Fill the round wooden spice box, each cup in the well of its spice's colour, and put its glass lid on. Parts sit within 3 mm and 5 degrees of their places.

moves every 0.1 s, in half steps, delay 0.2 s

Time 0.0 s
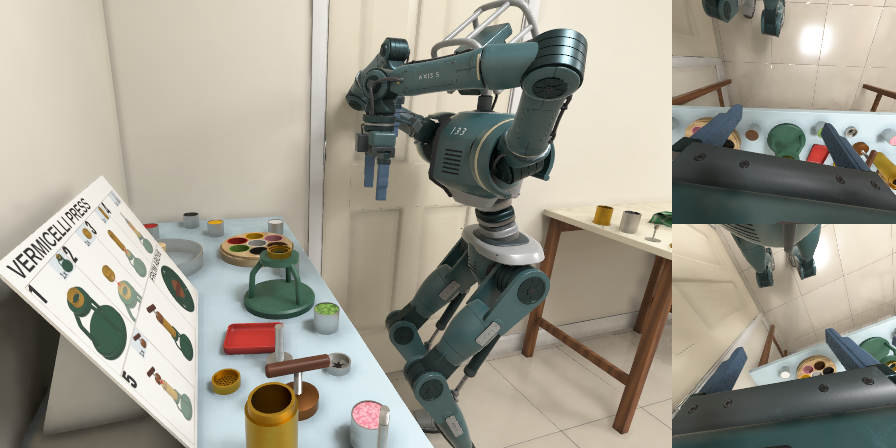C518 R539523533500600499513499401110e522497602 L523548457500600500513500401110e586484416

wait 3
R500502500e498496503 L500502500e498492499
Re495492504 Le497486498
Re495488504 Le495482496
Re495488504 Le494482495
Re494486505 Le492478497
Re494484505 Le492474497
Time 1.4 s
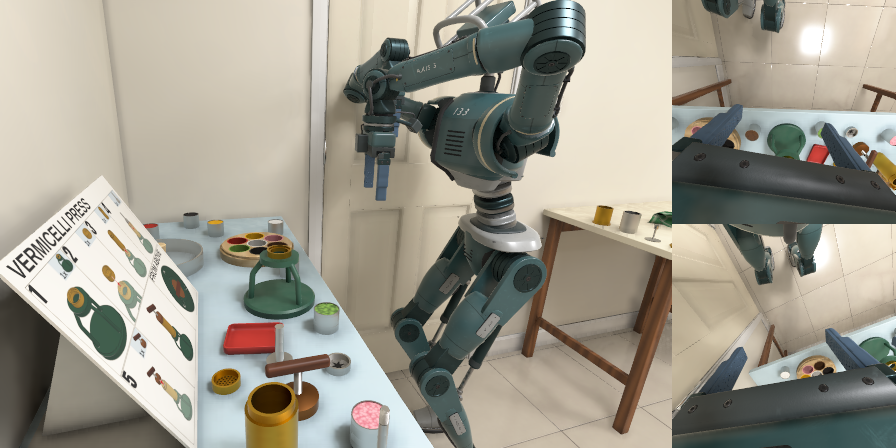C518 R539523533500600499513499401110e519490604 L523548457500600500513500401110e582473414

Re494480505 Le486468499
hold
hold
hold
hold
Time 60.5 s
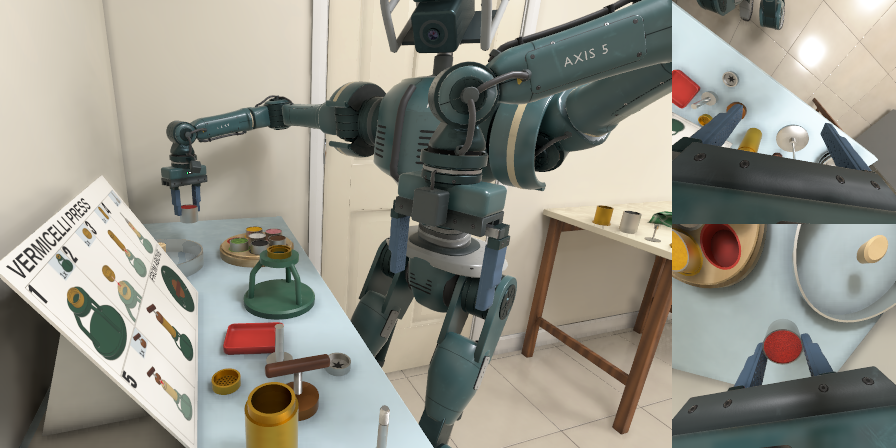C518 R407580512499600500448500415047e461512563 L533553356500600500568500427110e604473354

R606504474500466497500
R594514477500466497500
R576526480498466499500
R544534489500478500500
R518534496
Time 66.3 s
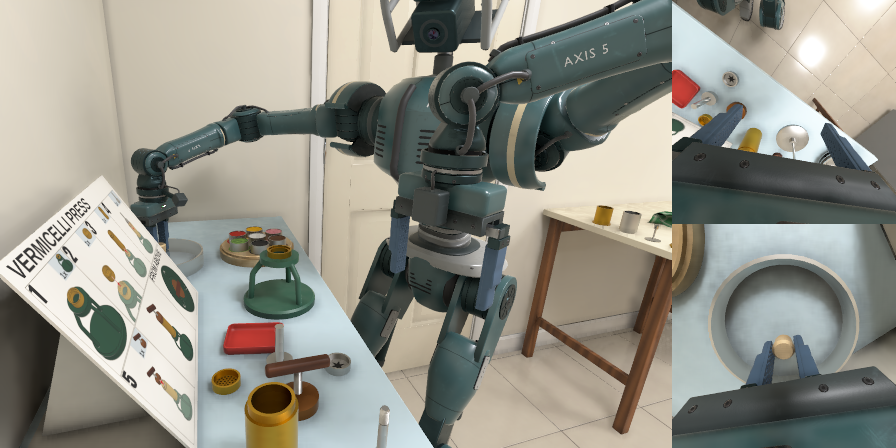C518 R395594474500600500480500402027e440519532 L533553356500600500568500427110e604472354

R501480498
R502458501
R512434507
R527422514
R550432526
R570452537
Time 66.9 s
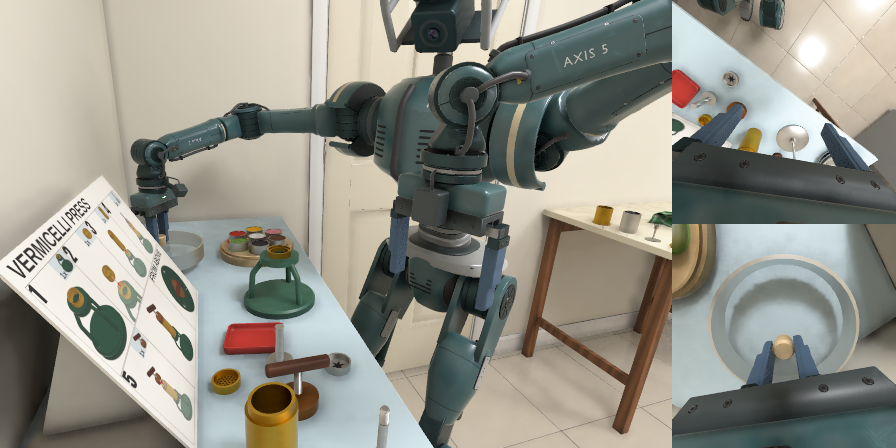C518 R397584475500600500480500402027e442516536 L533553356500600500568500427110e604472354

R584474545
R590486547
R593496547
R591500545
R591500545501500498500
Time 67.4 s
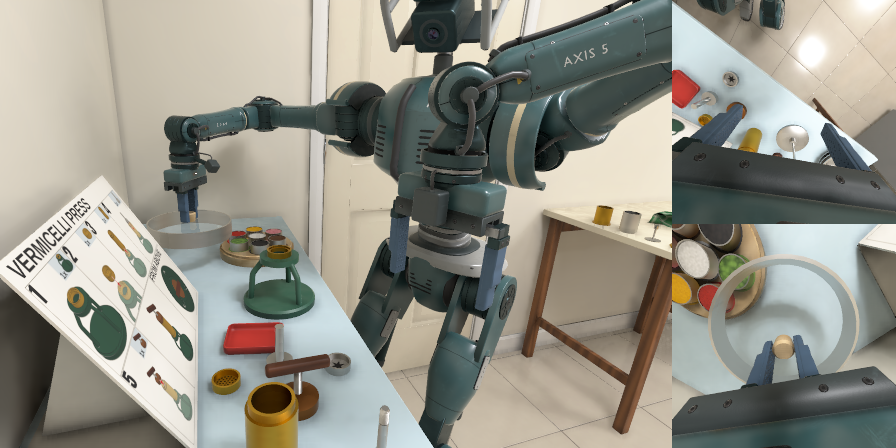C518 R419575486499600500480499402027e453513554 L533553356500600500568500427110e604472354

R591500545
R591502545
R588508546
R573524536e553492539
R553538526e536496523
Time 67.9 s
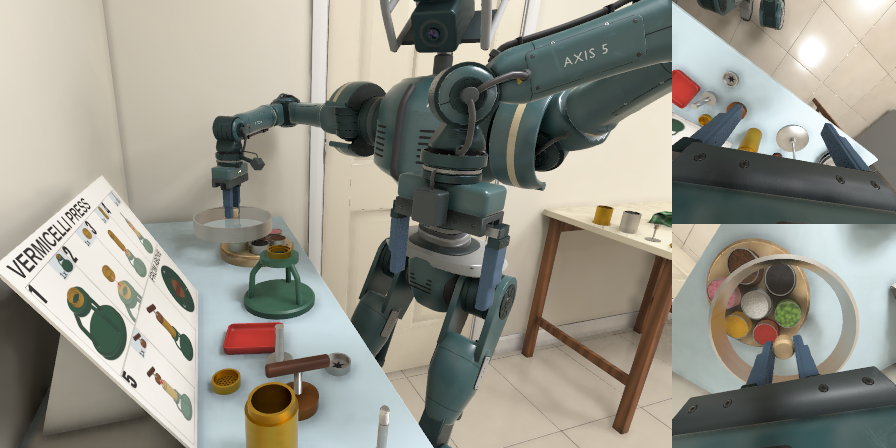C518 R440575497500600500480500402027e469509568 L533553356500600500568500427110e604472354

R527536514e514500508
R509526505
R500516500
R500512500
R500506500
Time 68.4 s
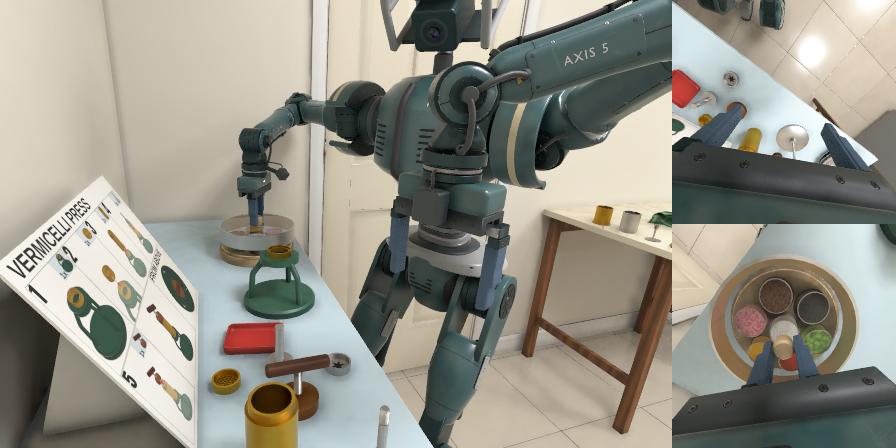C518 R450584502500600500480500402027e473509571 L533553356500600500568500427110e604472354

hold
hold
hold
R497504500
R497510500
R497514500
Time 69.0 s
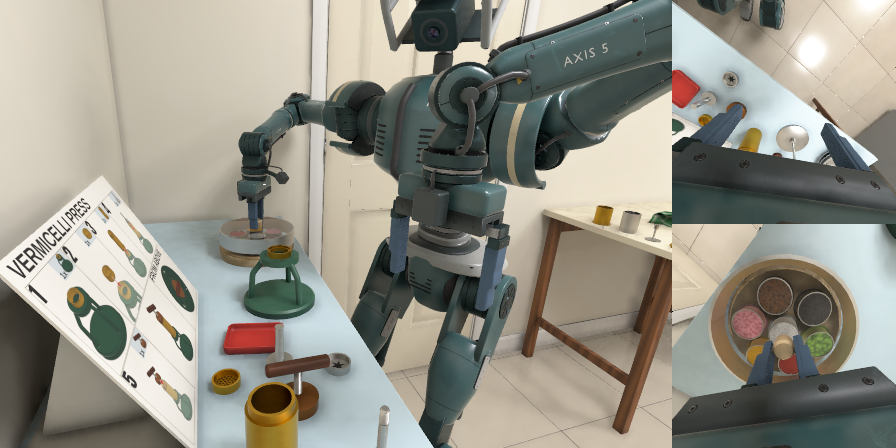C518 R450585502500600500480500402027e472509571 L533553356500600500568500427110e604472354

R498514499
R500512500
R500510500
R500506500
hold
